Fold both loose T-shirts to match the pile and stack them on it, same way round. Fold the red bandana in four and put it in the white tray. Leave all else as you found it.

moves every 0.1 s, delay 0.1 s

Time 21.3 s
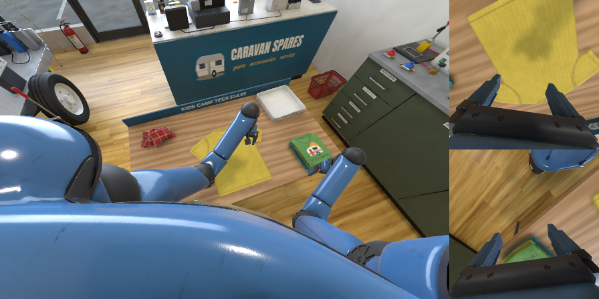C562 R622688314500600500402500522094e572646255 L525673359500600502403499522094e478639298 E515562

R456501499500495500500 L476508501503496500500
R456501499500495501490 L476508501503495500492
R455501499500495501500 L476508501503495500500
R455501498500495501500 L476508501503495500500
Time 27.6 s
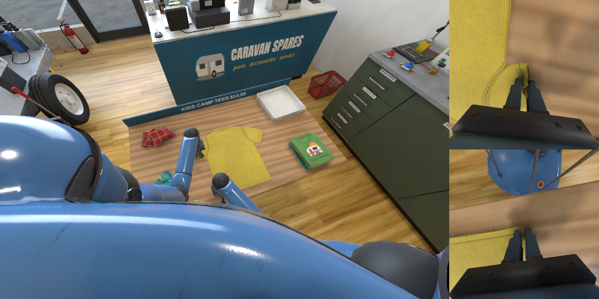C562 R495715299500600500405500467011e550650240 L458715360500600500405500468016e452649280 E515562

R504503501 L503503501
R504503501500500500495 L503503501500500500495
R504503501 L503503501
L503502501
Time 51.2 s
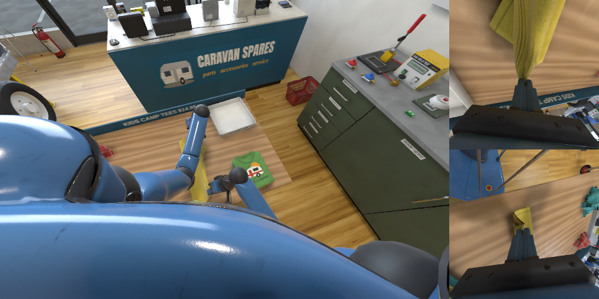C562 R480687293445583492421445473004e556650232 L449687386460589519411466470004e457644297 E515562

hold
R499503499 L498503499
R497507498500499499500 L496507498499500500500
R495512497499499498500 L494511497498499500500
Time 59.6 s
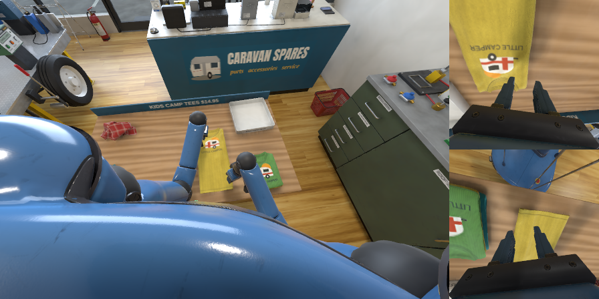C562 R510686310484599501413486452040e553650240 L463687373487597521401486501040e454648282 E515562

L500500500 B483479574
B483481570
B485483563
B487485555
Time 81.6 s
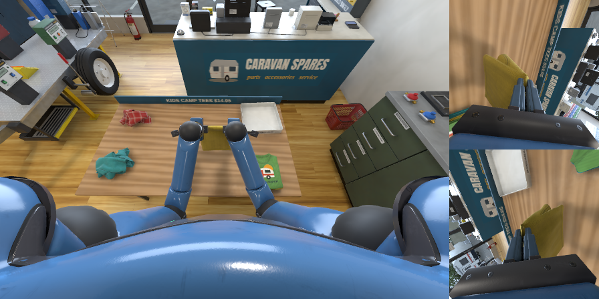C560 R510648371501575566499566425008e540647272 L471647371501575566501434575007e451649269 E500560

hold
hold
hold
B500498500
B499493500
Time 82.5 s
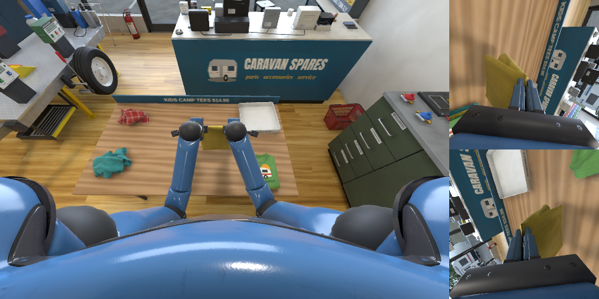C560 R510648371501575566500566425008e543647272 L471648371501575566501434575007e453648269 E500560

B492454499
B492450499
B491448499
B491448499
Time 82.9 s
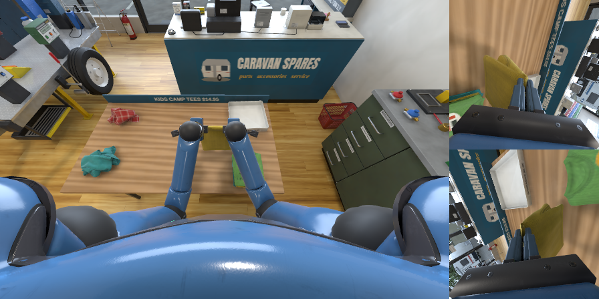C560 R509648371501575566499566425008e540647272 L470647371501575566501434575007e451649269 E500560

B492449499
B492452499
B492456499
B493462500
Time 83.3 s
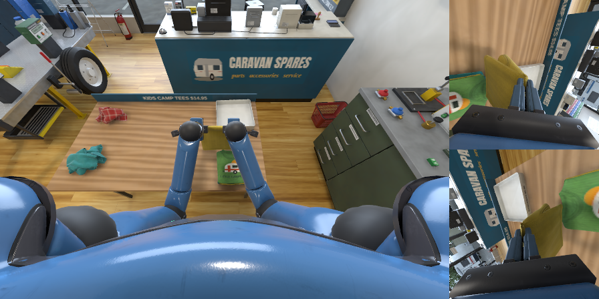C560 R509648371501575566499566425008e540647273 L470647371500575567502433575007e450649269 E500560

B495469500
B497477500
B498486499
hold
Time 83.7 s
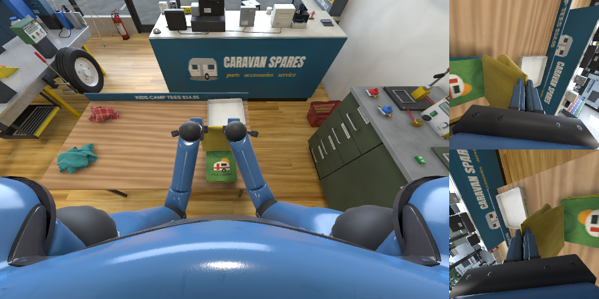C560 R509648371500575566499566425008e539647273 L470647371500575567502433575007e450649269 E500560

hold
hold
hold
hold
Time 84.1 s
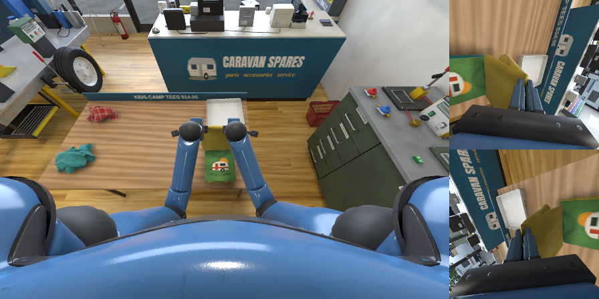C560 R510648371501575566499566425008e541647272 L471648371501575566501434575007e451648269 E500560

hold
hold
hold
hold
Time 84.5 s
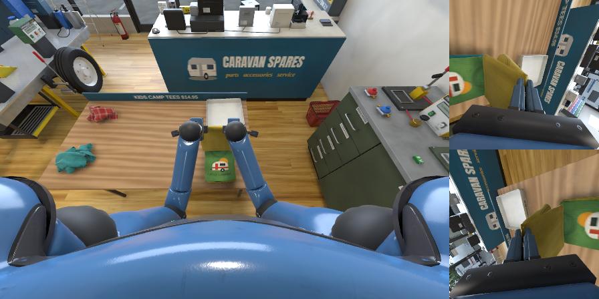C560 R509648371501575566499566425008e540647272 L470647371500575566502434575007e450649269 E500560

hold
hold
hold
R501500503 L501500503
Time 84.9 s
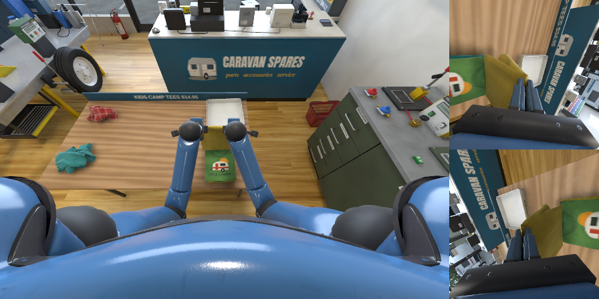C560 R510648371501575566499566425008e541647272 L471647371501575566501434575007e451649269 E500560

R501500508 L501500508
R502500513 L502500513
R502500516501500500500 L502501516
R503503519 L503504518501499500500
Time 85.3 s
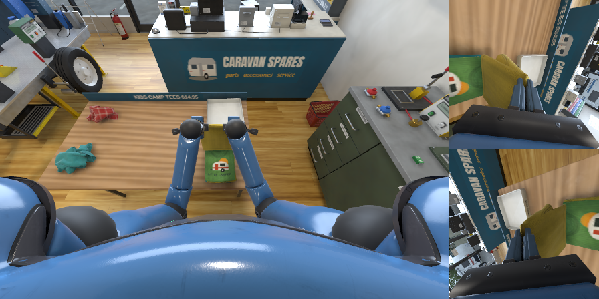C560 R510648374501575566499566425008e540646275 L471648375501575566501434575007e452648272 E500560

R504507519 L504509518
R504515512501499500500 L504516512
R502522503 L502522503500500499500
R501524497501500500500 L501523496501500499500
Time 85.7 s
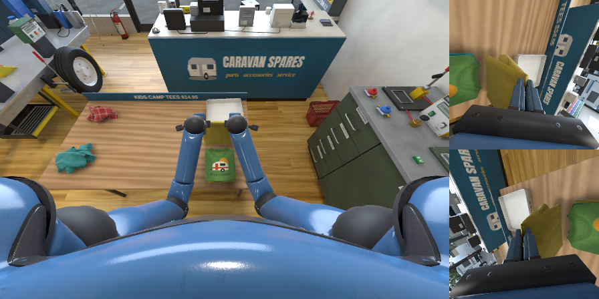C560 R511652381500575567500567425008e540645277 L472652382500574567501433574007e453647275 E500560

R501521492 L500521492
R500515484502500500500 L500516485502500500500
R500511478 L500510479
R501509476502500500500 L501509475502500500500
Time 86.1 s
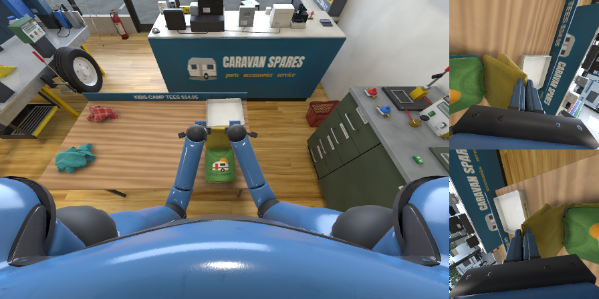C560 R512661378501574568500568426008e543647271 L473661378501573568500432573007e451649268 E500560

R501510476502500500500 L501510476502500500500
R500512477502500500500 L501512477502500500500
R501514479502500500500 L500514479502500500500
R501516480502500500500 L501516480502500500500
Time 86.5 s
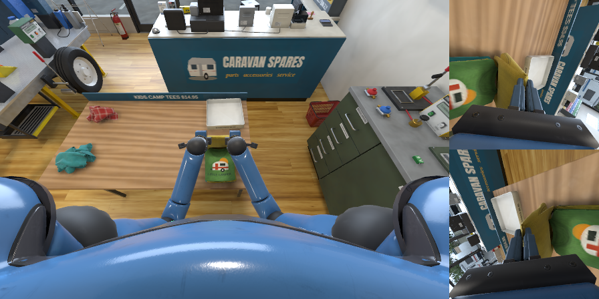C560 R512666368501572570500570428008e547650260 L473666368500571570500430571007e447651256 E500560

R500517481502500500500 L501517481502500500500
R500517481502500500500 L500517481502500500500
R501517481502500500500 L501517480
R501517480 L501517480502500500500
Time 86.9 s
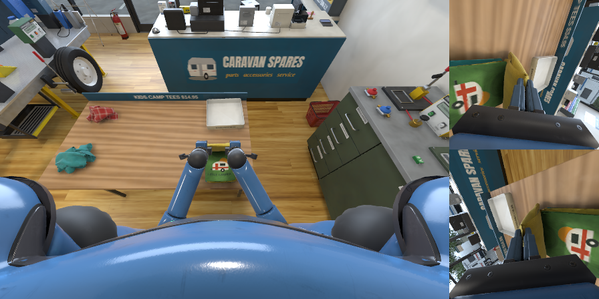C560 R512674358501569572500572431008e553651248 L473674358500569572500428569007e442650243 E500560

R501517480502500500500 L501517481
R501517481 L500517481502500500500
R500517481501499500500 L500516480
R501516481502499500500 L501517480501500499500
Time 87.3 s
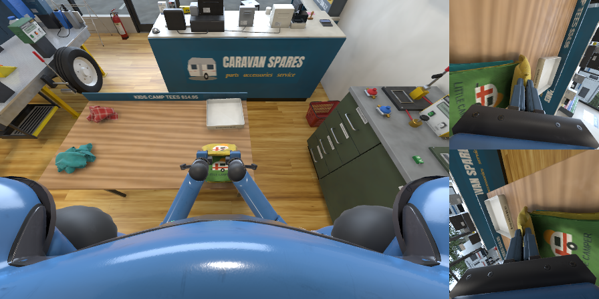C560 R512681351501568574500574432008e557650242 L473681351500567574500426567007e438650236 E500560

R501516481 L501517480502500499500
R501517481502500500500 L500516480
R500516481502499499500 L501516480501500500500
R500515480 L501515479502499500500
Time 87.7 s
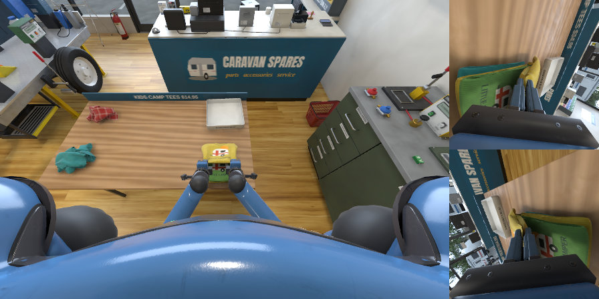C560 R513688342500566575500575434008e563649236 L473688342501566575499425566007e433648229 E500560

R501514479501500500500 L501514478
R501513478501500500500 L500513478501500499500
R501512478 L500513478500500499500
R501511481 L501511480
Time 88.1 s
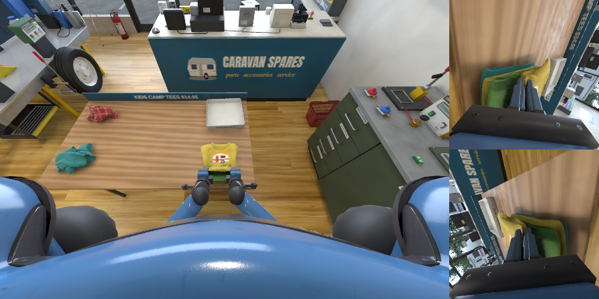C560 R513695333500564577501577436008e570648233 L474695333500564577498423564007e426645224 E500560

R500508484 L501508483
R500505488500499499500 L500505487
R501504491 L500504490
R501504495 L500503495
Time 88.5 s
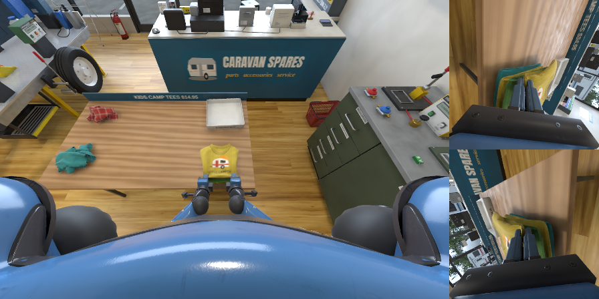C560 R513698326500564577502577436008e574647232 L474698325501564577498423564007e420643223 E500560

hold
R500502499
hold
hold
R500500500 L500500501
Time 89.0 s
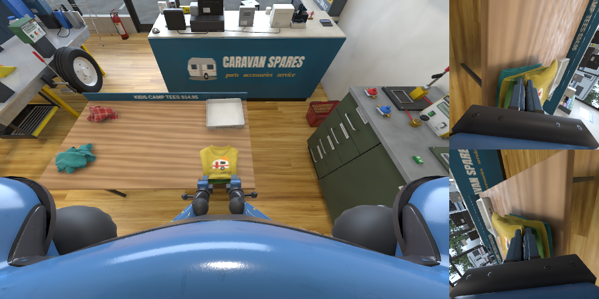C560 R513698325500564577503577437008e575646232 L474698324501564577498423564007e419643223 E500560

R500499501499500500507 L500499502500499500507
R500498502 L500498503
R500497503499500500514 L500497502499500500515
R500497503 L500497503
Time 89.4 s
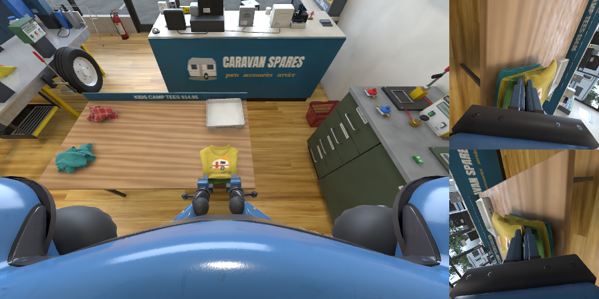C560 R513697326500564577502577436012e575646232 L474698325500564577498423564007e420643224 E500560

R500500501 L499497503
R500500501
hold
R500500499 L501500499
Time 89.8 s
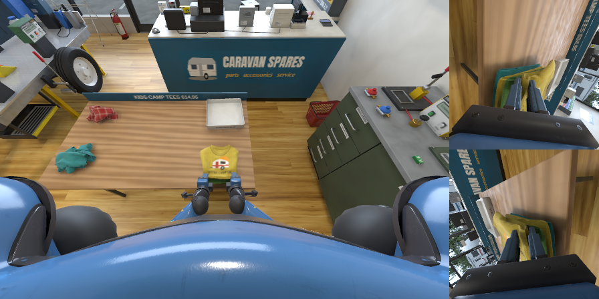C560 R513697326500564576502576436022e574647232 L474697325500564576498424564022e420643223 E500560

R500500498 L501500497
R500499495 L500499495
R500499493 L500499493
R500499492 L500499492
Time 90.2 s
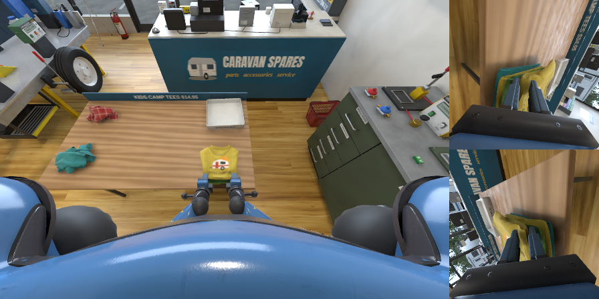C560 R513697324500564576502576436022e575646231 L474697324500565576498424565022e419643223 E500560

R500498491 L500498491
R500498490 L499498490
R500498491 L500498491
R500499495 L500499495
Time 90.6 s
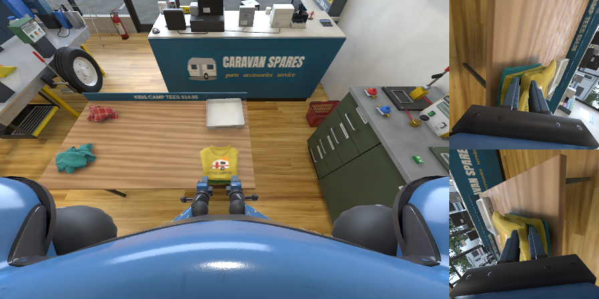C560 R513696320500564576502576436022e578646232 L474696320500565576498424565022e416642223 E500560

hold
hold
R501495500499501500500 L499495500499500500500
R502489499496501500504 L499489499496500500504
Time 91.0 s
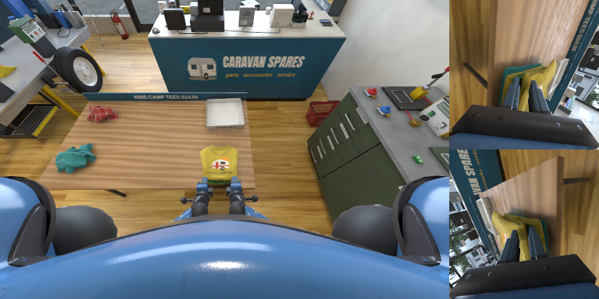C560 R513696320500565576502576435022e579645232 L474696319500565576498424565022e414641223 E500560

R505484499493501501500 L495484499493501501500
R510481501491501501500 L492482501491501501500
R513483505488501501500 L487484505488501501500
R514488510485501501511 L485487510485501501509
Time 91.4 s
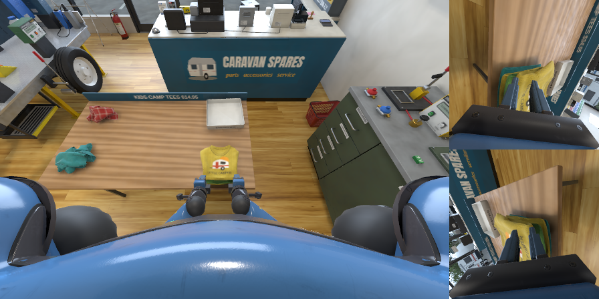C560 R516688320501573568500568427026e578645229 L471689319500573568499432573026e417641220 E500560

R514492518485500500500 L483491519485501500500
R514494526487500500500 L482495528486500500500
R514496530488500500500 L482497532487500500500
R513498531487500500500 L484498532488500500500
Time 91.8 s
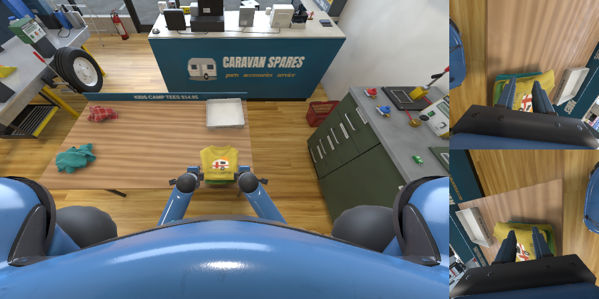C560 R522685329500586551499551414034e565648230 L463685329501586551500449586034e434646223 E500560

R511499531487501499500 L486498532487500500500
R509500531487501499500 L488500532486500501500
R507504531485500500500 L490504532486500501500
R506509532484500500500 L492509532485500500500
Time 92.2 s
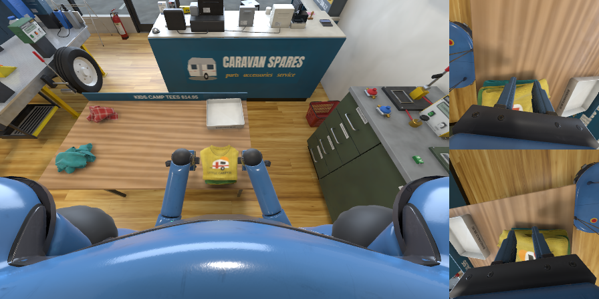C560 R527685342500595533499533405034e553651247 L458685343501595532501468595034e444651244 E500560

R505514531485500499500 L493514531484500500500
R504517528486500500500 L495517528485500500500
R503517523488500500500 L496517523488500500500
R502515518491500500500 L498515518491500500500
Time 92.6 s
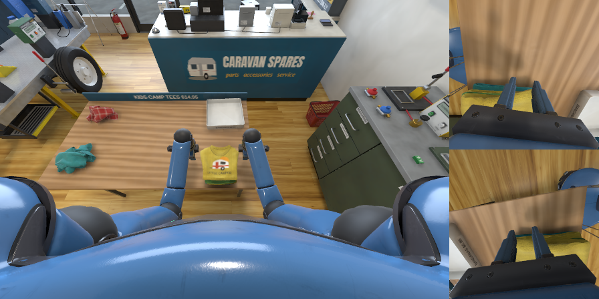C560 R529692355500599510499510401034e548648270 L455692355501600510501490600034e447649269 E500560

R501512512493500500500 L500512512494500500500
R500508508495500500500 L500508507496500501500
R500504504 L500504503
L500501501499500500500
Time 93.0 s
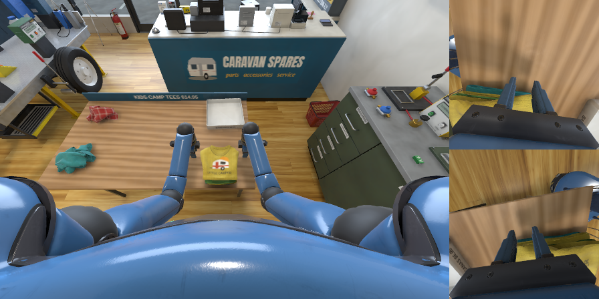C560 R530697360500600500500500400034e546644282 L455697361500600501501499600034e448645280 E500560

L500500500
hold
hold
R500502499 L500502499
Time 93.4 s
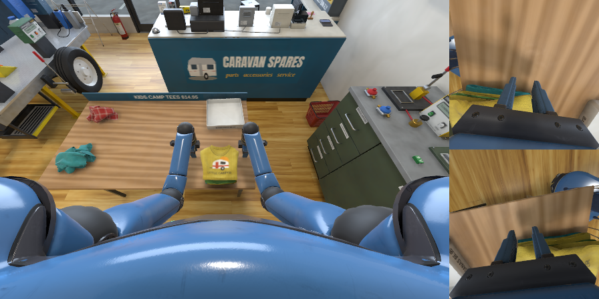C560 R530697361500600500500500400034e546644282 L455697361500600500501500600034e448645282 E500560

R499506498 L500505498
R499509496 L501508496
R498510495 L503510496
R495509496 L506509496501499500500
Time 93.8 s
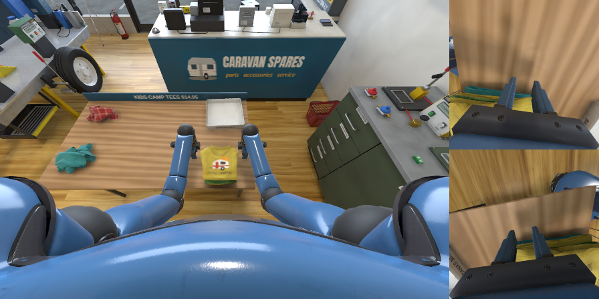C560 R529700359500600500500500400034e546644281 L455700360500600500501500600034e448645280 E500560

R492507497 L508507497
R490504499 L510503499
R488501500 L512500500
R487499500 L513499500
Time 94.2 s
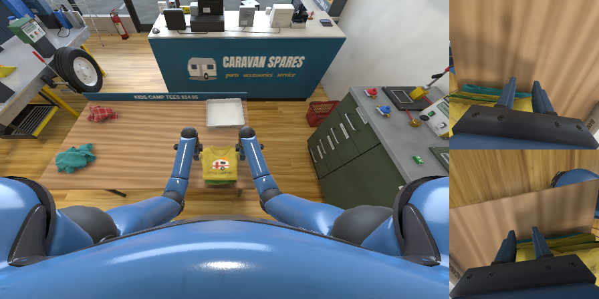C560 R526703359500600500500500400034e545645281 L459702359500600501500499600034e449646279 E500560

R487499500 L513499500
R487499500 L513499500
R487498499 L513498500
R488497499 L512497500
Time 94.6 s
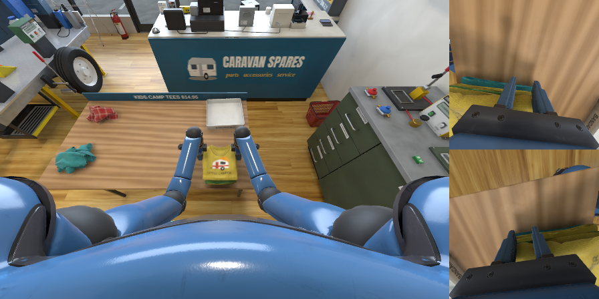C560 R520702359500600500500500400034e543644282 L465702359500600501500499600034e450646280 E500560

R488497500 L512497500
R487497501 L513499499
R485496501500499502500 L514499499499502498497
L508503499499501499490
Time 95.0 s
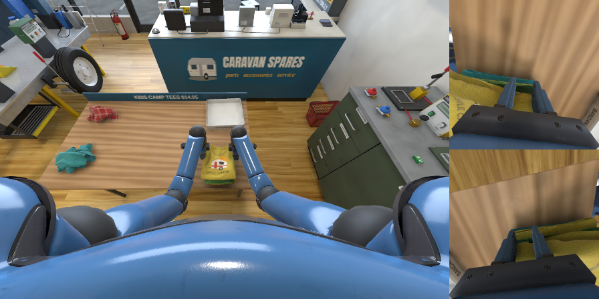C560 R516701359501600500499500400034e541644283 L468700359499600501500499600034e451645281 E500560

L502502500500500499490
L500502500500500499505
L500501500500500500509
hold
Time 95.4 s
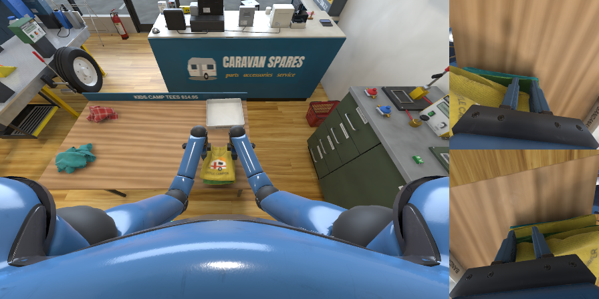C560 R515701359500600500499500400034e541643283 L470700359500600500500500600024e452645281 E500560

hold
hold
hold
hold
hold
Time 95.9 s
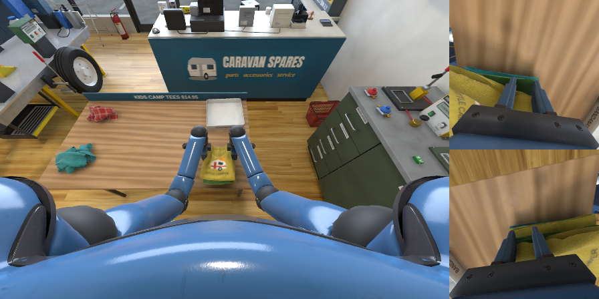C560 R515701359500600500499500400034e541643283 L470700359500600500500500600034e452645281 E500560

R504500501 L495501500
R508499501 L491500500
R513499500 L486500500
R517499500 L482500500500500500500
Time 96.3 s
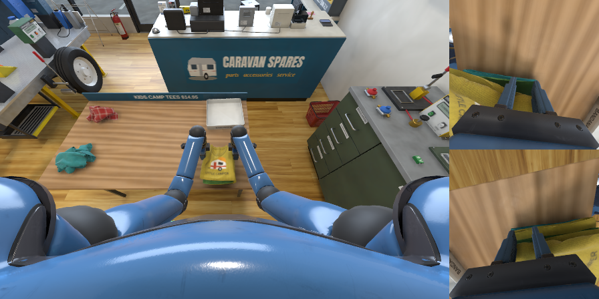C560 R517701359500600500499500400034e542643283 L467700359500600500500500600033e452645280 E500560

R519498499 L480500499
R518496497 L481499497
R516495493 L483496494500501500500
R514494490 L485493490
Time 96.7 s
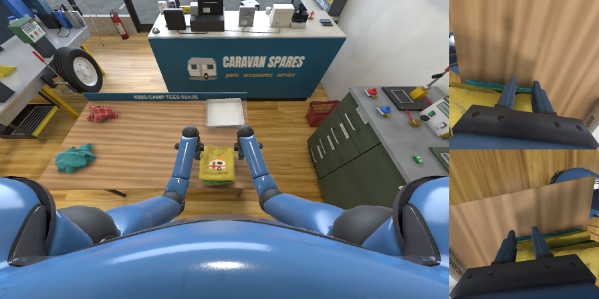C560 R525700358500600500499500400034e545645281 L459700358500600500500500600033e449646279 E500560

R512493488 L488492487500500500500
R511492487 L489493487
R509493489 L491494489
R506496492 L494495493
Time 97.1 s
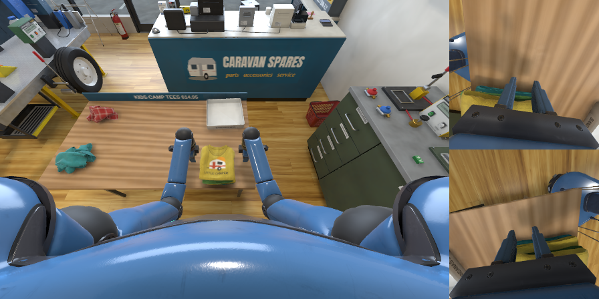C560 R530696353500600500499500400034e547647276 L454697353501600500501500600033e447647274 E500560

hold
R501500499 L499500499
hold
hold
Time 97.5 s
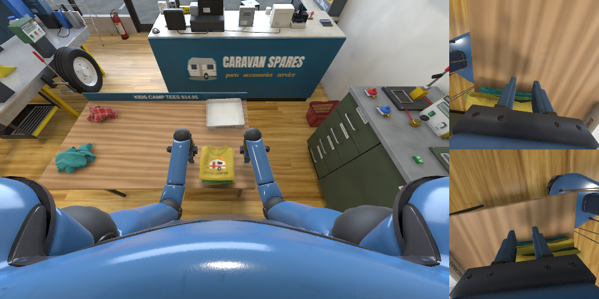C560 R532696351500600500499500400034e548647273 L453696351501600500501500600033e447648272 E500560

R505493499501503500500 L497493499501497500500
R512485498503507500506 L494484498503493500506
R519476497505511501500 L490476497505489499500
R524470496505514501500 L487470496505486499500
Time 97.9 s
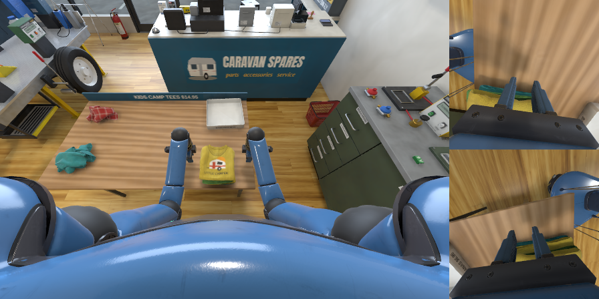C560 R535691351500600503492503400034e549648272 L451692351501600503493497600033e446648271 E500560

R526468495506515501500 L485468495505485499500
R526470496506514501506 L486469496505485500506
R521476497504512501500 L488474497505488500500
R515482499503508500500 L492482498503492500500
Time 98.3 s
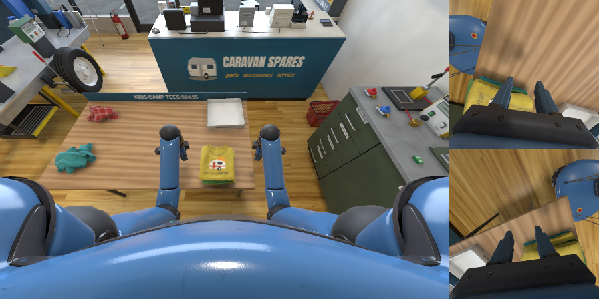C560 R546678349499599512471512405044e551649268 L445678350500599512471489595045e445649268 E500560

R508491499501504500500 L495491499501496500500
R502497500
L500500500500500500500
hold
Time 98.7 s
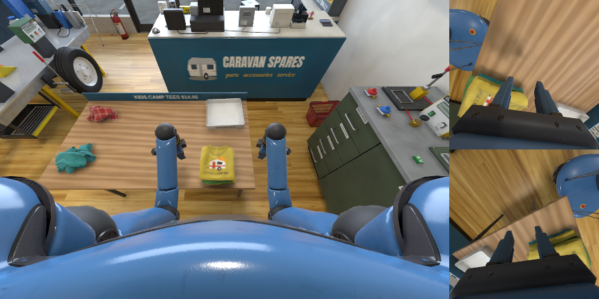C560 R549674348500599514465513407044e552649267 L443674349500599514466487593045e445649268 E500560

hold
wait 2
B500504500
B500508500
B501513500
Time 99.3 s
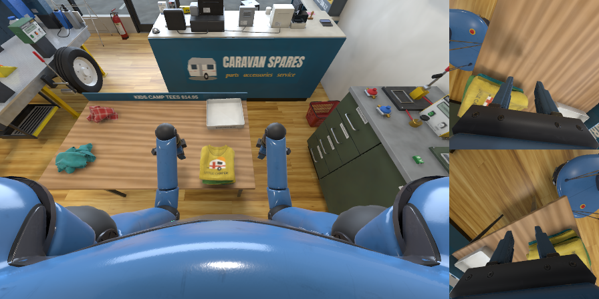C560 R549675349500599514466513407044e552649268 L443674349500599514466487593045e444649268 E500560

B501517500
B501521500
B501525500
B501529500
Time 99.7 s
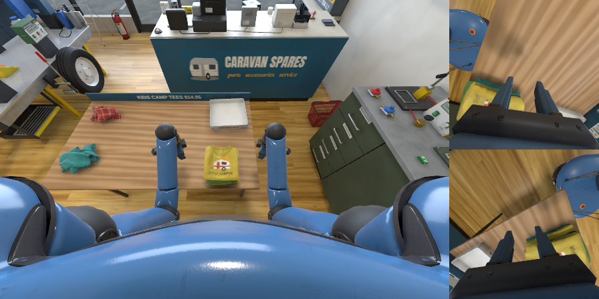C560 R549675348500599514466513407044e552649267 L443674349500599514466487593045e444649268 E500560

B501533500
B502536500
B502540500
B502543501
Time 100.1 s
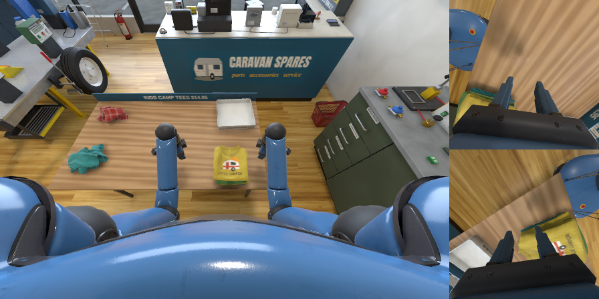C560 R549674349500599514466513407044e552649268 L443674349500599514466487593045e444649268 E500560

B502547501
B502550500
B502552500
B502554500
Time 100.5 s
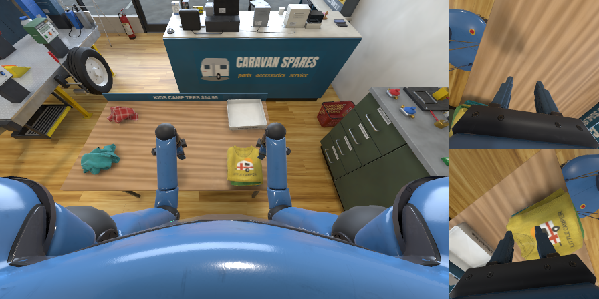C560 R549675348500599514466513407044e552649267 L443674349500599514466487593045e444649268 E500560

B503557500
B503560500
R499500500 B503561501
B502562501
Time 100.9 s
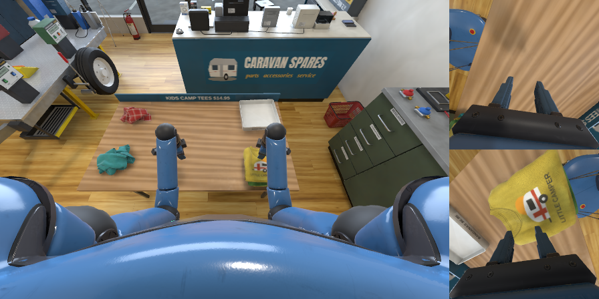C560 R549674349500599514466513407044e552649268 L443674349500599514466487593045e444649268 E500560

B503564500
B503565500
B503565500
B502566500
